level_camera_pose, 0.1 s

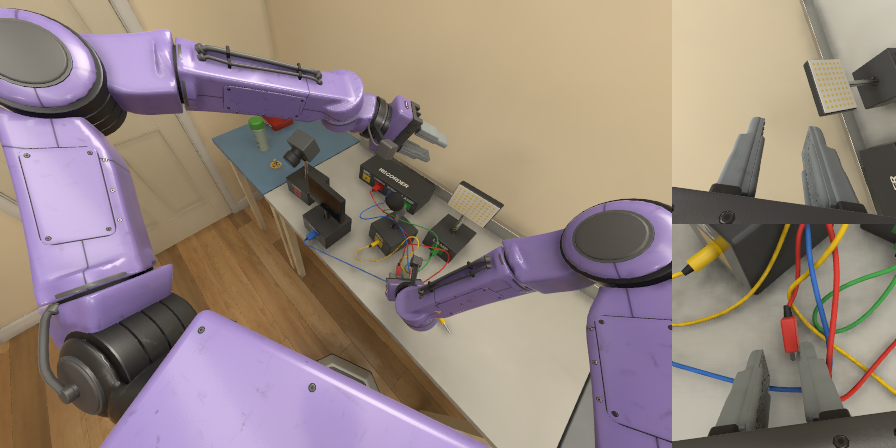R 190 678 282, 6 76 65, 100 -3 -6, 28. L 194 289 398, 90 44 2, -44 89 14, 34. Base. Camera 710, 0 81 58, 100 0 0
R548670320506576565600497494028 L548572350590544502456589514034 B500500500

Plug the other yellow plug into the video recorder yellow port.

R551670319506576565600497494028 L549572350
